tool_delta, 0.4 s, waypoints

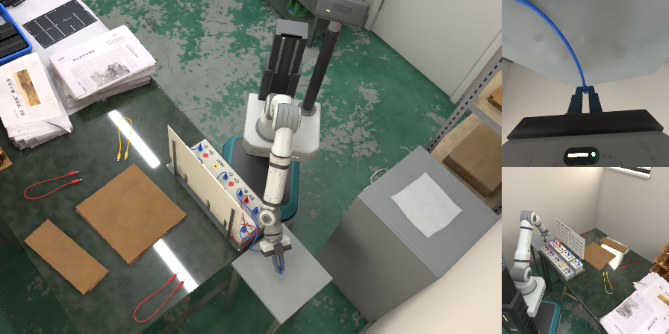R 303 1822 586, 25 67 -70, 94 1 35, 11. Base. Camera 1888, 9 87 49, 99 -10 0

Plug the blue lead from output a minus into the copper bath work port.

R530511417474531470489 B500500500
